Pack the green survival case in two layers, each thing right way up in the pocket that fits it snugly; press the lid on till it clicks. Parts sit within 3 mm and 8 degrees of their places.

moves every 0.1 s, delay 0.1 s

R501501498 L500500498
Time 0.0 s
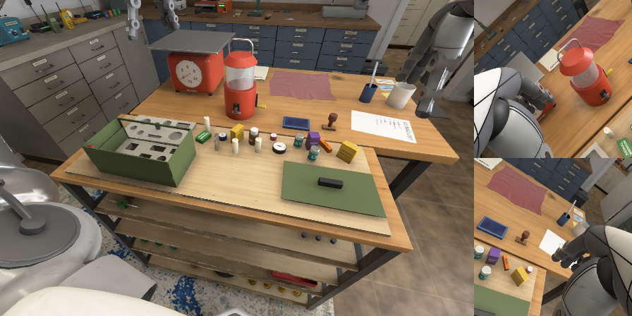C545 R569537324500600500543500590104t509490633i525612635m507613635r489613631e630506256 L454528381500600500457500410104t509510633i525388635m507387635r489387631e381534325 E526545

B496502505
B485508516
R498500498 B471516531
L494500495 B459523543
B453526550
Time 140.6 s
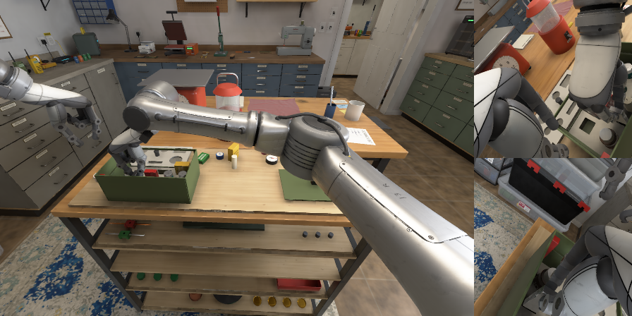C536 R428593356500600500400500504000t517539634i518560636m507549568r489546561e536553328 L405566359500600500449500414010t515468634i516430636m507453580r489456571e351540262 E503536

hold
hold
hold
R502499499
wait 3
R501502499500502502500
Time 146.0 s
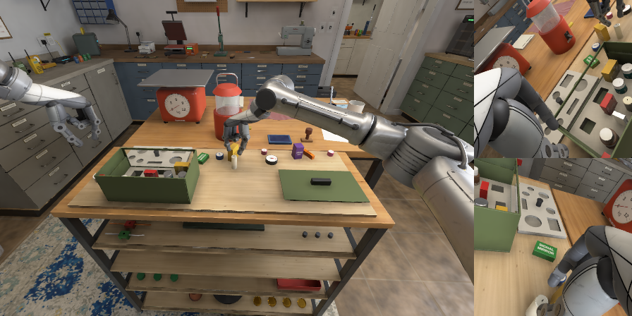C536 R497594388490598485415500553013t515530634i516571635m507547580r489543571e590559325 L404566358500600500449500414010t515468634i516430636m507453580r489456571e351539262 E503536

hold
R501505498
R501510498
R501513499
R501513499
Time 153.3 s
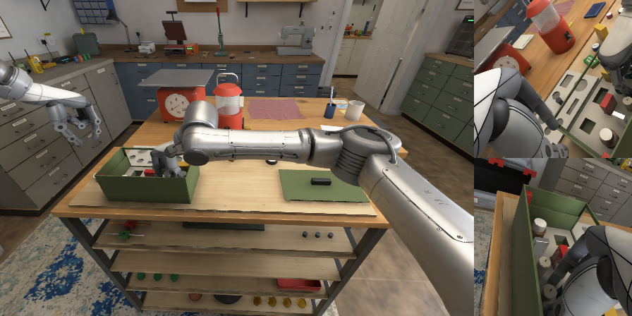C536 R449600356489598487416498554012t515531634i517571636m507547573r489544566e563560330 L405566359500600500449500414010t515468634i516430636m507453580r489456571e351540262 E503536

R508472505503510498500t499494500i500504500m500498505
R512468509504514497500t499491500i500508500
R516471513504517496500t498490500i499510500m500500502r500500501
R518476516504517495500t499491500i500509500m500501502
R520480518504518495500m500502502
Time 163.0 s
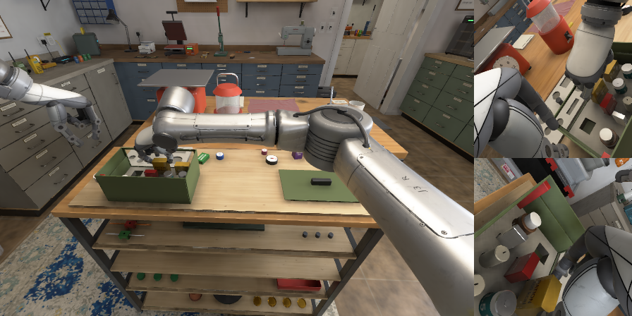C536 R439596375503594534400501504026t514521634i516578635m507548568r489546560e546550330 L405566359500600500449500414010t515468634i516430636m507453580r489456571e351540262 E503536

R501502499t499514498
R501505499499500501500t499514497
R501507499t499514497
R501508499t499514497
R501506499t499507499i501493499
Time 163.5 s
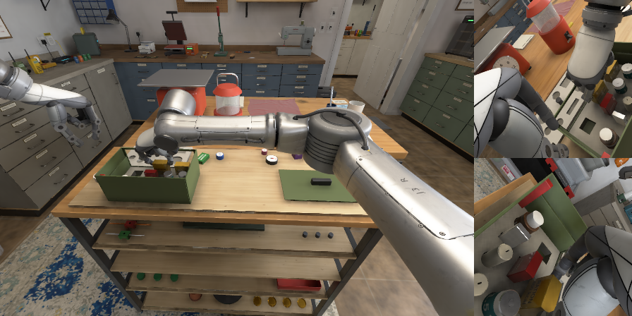C536 R439598375502594533400501504026t514521634i516578635m507548568r489546560e546551330 L405566359500600500449500414010t515468634i516430636m507453580r489456571e351540262 E503536

Rt500500501i500499500
Rt500499500i500501500
hold
Rt500500499i500501500
Rt500499500i500501500
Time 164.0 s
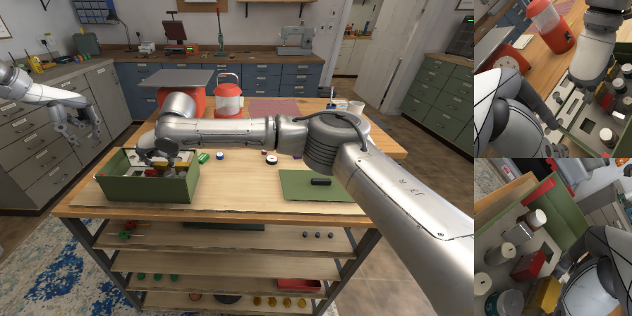C536 R439599375502594533400501504029t513519634i516580636m507548568r489546560e546552330 L405566359500600500449500414010t515468634i516430636m507453580r489456571e351540262 E503536

Rt499497500i500503500
hold
Rt500499500
hold
R501495499t501505500i500495500m499499512r500497511
R501484499t501506500i500494500
R504471499
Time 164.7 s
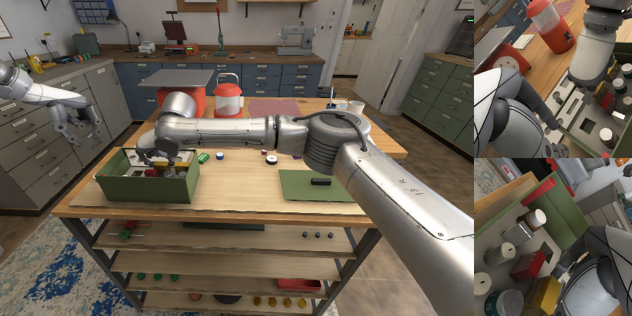C536 R439598375502594533400501504031t513518634i516582636m507547571r489545562e546552330 L405566359500600500449500414010t515468634i516430636m507453580r489456571e351540262 E503536

R508460500499500500500t500501500i500498500m500500503
R521461503499499501500t500504499i500494499m501500500
R538471508498498501500t500501500i500499500m500500501
R552482512498498502500i500499500e541490501
R557489514498498502500t500500501i500502500
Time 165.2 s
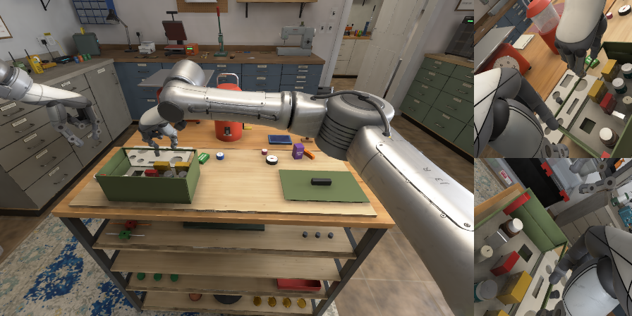C536 R447581377500595532400500502021t514524634i516575635m507547580r489543571e554543330 L405566359501600500449500414010t515468634i516430636m507453580r489456571e351540262 E503536

R558494513497498501500t500501500
R558496513497497501500
R558498513497497501500
R558500514497497502500
R558502513e535505492
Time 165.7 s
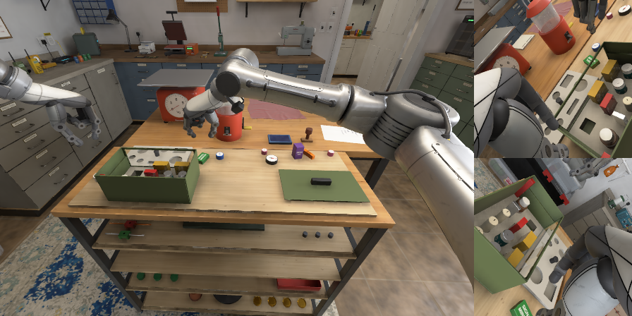C536 R479577385496596528400496497021t514524634i517577635m506547581r489543571e582545328 L404566359500600500449500414010t515468634i516430636m507453580r489456571e351539262 E503536

R558503514498498501500e532503491
R557503513497497501500e526503492
R557504513497497501500e523506492
R557505514497497501500e521506491
R556505514498498501500e518506492
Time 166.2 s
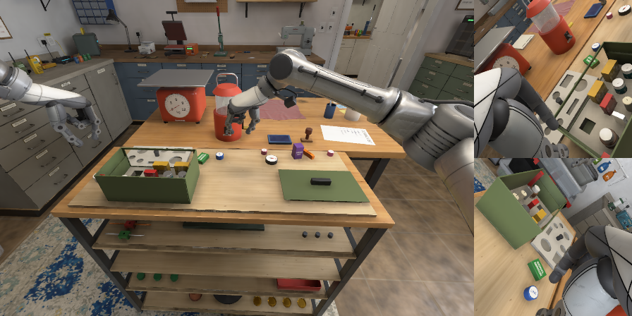C536 R505578391492597524400493493021t514524634i517577635m506547581r489543571e595548323 L404566359500600500449500414010t515468634i516430636m507453580r489456571e351539262 E503536

R557507513498498501500e515505494
R556509513497497501500e510503495
R555511513497497501500
R555513513498497501500
R553517513498498501500
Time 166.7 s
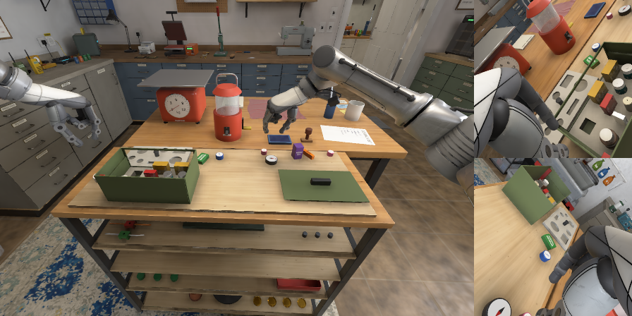C536 R537583400487597519401490488021t514524634i517577635m506547581r489543571e605553319 L404566359500600500449500414010t515468634i516430636m507453580r489456571e350539262 E503536

R549520512498498501500
R540524509498498500500
R525523505
R512518502
R504509500500500500500
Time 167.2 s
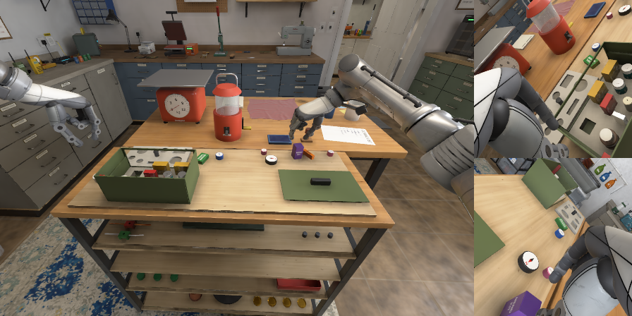C536 R556593405485598516402487485021t514524634i517577635m506547581r489543571e604557319 L404566358500600500449500414010t515468634i516430636m507453580r489456571e350539262 E503536

hold
hold
R501500498500500499500
R501503498
R500507497
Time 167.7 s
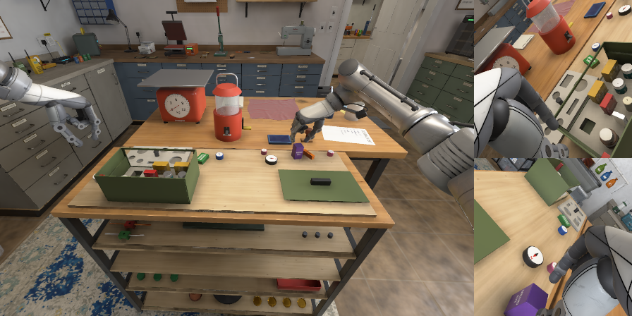C536 R557594405485598515402487485021t514524634i517577635m506547581r489543571e603558320 L404566358500600500449500414010t515468634i516430636m507453580r489456571e350539262 E503536

R500511497e498499502
R501512498
R501511498
R500511498
R501508499
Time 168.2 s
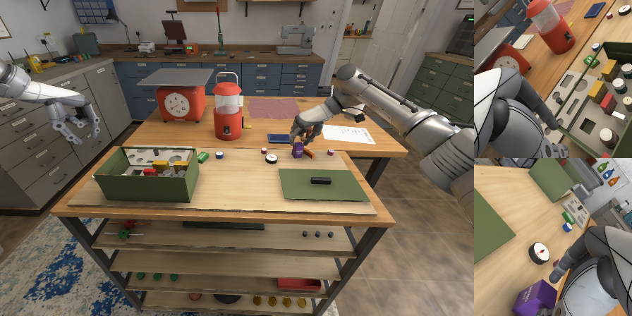C536 R557598405485598515402488485021t514524634i517577635m506547581r489543571e605558319 L404565359500600500449500414010t515468634i516430636m507453580r489456571e350539262 E503536

R500504499
hold
hold
Rt501503500i500497500
Rt501504500i500496500
Rt501504500i500496500
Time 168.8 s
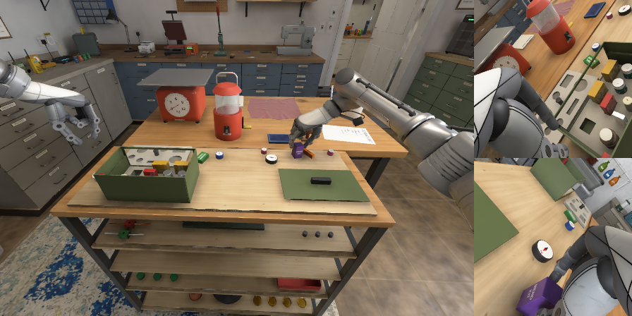C536 R557600405485598515402488485019t515526634i517576635m506547580r489543571e604559319 L404565358500600500449500414010t515468634i516430636m507453580r489456571e350539262 E503536

Rt501504500i500496500
Rt501503500i500496500
Rt500499500i499500500
Rt500504499i500495499m500500499
Rt501509498i501491498m500500497r500500497
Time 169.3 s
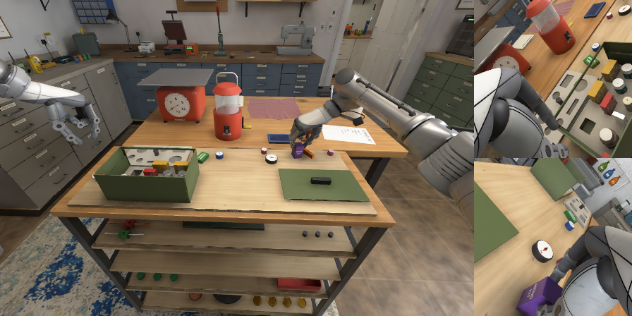C536 R557600405485598515402488485015t515529634i516573636m506547580r489543571e604559319 L404565359500600500449500414010t515468634i516430636m507453580r489456571e350539262 E503536

Rt501513497i502488497m500500496
Rt501512497r500500497
R501495498t501513497i501488497m500500497r500500497
R500484498t501512497m500500497r500500497
R493473497t501512497m500500497r500500497
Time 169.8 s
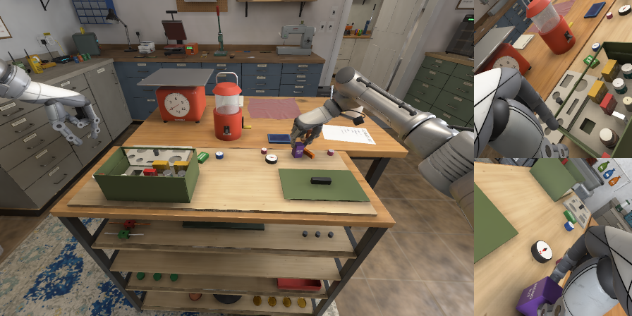C536 R557599405485598515402488485013t515530634i517571635m507547575r489543567e604559319 L404565358500600500449500414010t515468634i516430636m507453580r489456571e350539262 E503536

R480465494500501500500t501513497m500500497r500501497
R467465491t501513497m500500497r500501497
R457469489500502500500t501513497m500500497r500501497e493483502
R451476487500502501500t501512497m500500497r500501498
R449481487500502501500t500512497i502487497m500501497
